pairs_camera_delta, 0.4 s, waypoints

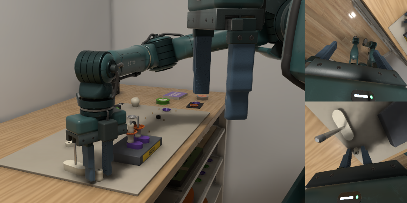R -108 140 653, -1 97 23, 73 -15 67, 29. L 73 -8 376, 0 97 24, -14 -23 96, 110. Base. Camera 1165, 0 -97 -24

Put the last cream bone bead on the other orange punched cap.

R: position x=+0 y=-1 z=+0 rotation rx=+0.0 ry=-0.5 rz=-0.1 grip=-19
